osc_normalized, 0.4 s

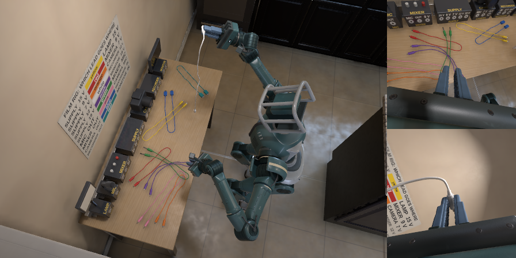R 467 -89 1564, 88 30 36, -34 -12 93, 12. L 430 274 1055, 59 -28 -76, -43 -90 0, 12. Base. Camera 306 778 2429, 10 -44 -89, -97 -25 2

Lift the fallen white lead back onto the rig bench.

[0.274, 0.326, -0.027, 0.009, -0.041, -0.003, 1.00, 0.000, 0.000, 0.000, 0.000, 0.000, 0.000, 0.79, 0.000, 0.000, 0.000]
